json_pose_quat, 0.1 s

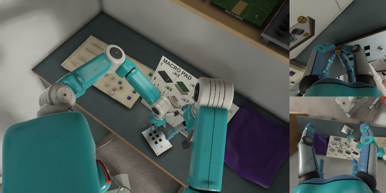R 419 35 559, 0 0 -100, -1 100 0, 126, tips 0 -73 123, 72 0 123, 0 72 123, -72 0 123. L 422 277 37, -1 1 -100, 66 -75 -2, 21, tips 0 17 123, 17 0 123, 0 -17 123, -17 0 124. Base. Camera 194 -184 1245, 15 46 -88, 97 -25 4
{"right": {"position": [0.419, 0.035, 0.559], "rotation": [0.002, 0.003, -1.000, -0.001], "gripper": 0.126, "thumb": [0.000, -0.073, 0.123], "index": [0.072, 0.000, 0.123], "middle": [0.000, 0.072, 0.123], "ring": [-0.072, 0.000, 0.123]}, "left": {"position": [0.422, 0.277, 0.037], "rotation": [0.006, -0.936, -0.352, 0.005], "gripper": 0.021, "thumb": [0.000, 0.017, 0.123], "index": [0.017, 0.000, 0.123], "middle": [0.000, -0.017, 0.123], "ring": [-0.017, 0.000, 0.124]}, "base": [0.000, 0.000, 0.000]}

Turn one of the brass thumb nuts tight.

{"left": {"position": [0.422, 0.276, 0.038], "rotation": [0.006, -0.812, -0.583, 0.002]}}
